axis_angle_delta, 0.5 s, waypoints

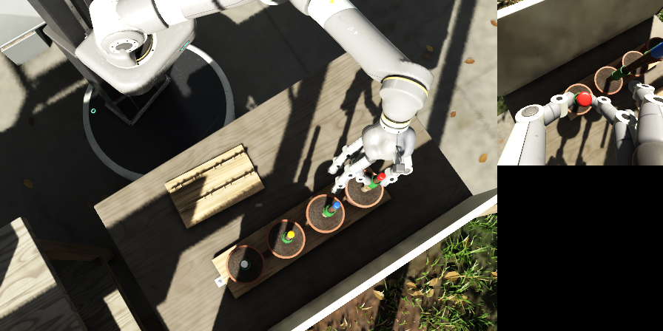R 771 87 226, 29 -42 -86, -80 -60 2, 15, tips 0 -21 175, 30 94 176, 0 18 176, -30 97 176. Base. Camera 673 -256 1443, -12 15 -98, 78 62 -1

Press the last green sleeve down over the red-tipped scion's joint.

position: 0.0 0.0 -4.2; gripper: 0.0; thumb: 0.0 3.0 -1.5; index: 0.0 0.0 0.0; middle: 0.0 -4.5 -2.7; ring: 0.0 0.0 0.0
base: 0.0 0.0 0.0
